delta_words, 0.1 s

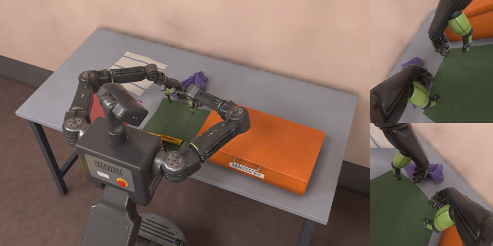R 12 1498 1458, -4 100 -4, 22 5 97, 38, tips 15 21 124, 21 73 126, 4 73 126, -13 74 121, -27 75 109. L -84 1514 1542, 0 100 -5, -92 -2 -39, 38, tips 15 -21 125, 21 -73 125, 4 -73 125, -12 -74 121, -27 -76 109. Base. Camera 1562, -2 74 67, 100 2 0

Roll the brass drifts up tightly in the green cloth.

R right 6 down 6 away 11 tipaway 1 open 1t500500500i500500500m500500500r500500500l500499500 L left 8 down 1 away 4 ccw 8 open 1t500500500i500500500m500499500r500500500l500500500 B500500500
